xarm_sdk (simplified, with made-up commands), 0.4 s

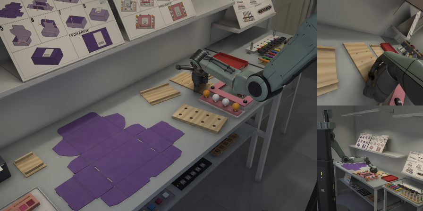R 434 -532 805, 0 -2 -100, -15 -99 2, 10, tips 23 35 128, 24 76 130, 8 52 81, -13 49 72. Base. Camera 459 813 1623, 11 -82 -57, -99 -12 -2
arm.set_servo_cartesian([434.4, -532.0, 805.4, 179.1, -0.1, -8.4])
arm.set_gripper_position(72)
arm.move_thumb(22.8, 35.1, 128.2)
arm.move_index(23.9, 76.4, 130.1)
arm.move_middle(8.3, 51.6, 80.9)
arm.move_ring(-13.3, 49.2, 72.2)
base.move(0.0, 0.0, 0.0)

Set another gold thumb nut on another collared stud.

arm.set_servo_cartesian([433.2, -531.4, 819.7, 179.1, -0.1, -8.3])
arm.set_gripper_position(0)
arm.move_thumb(23.3, 38.3, 127.0)
arm.move_index(24.5, 72.5, 128.9)
arm.move_middle(8.3, 52.7, 76.9)
arm.move_ring(-13.3, 51.0, 67.7)
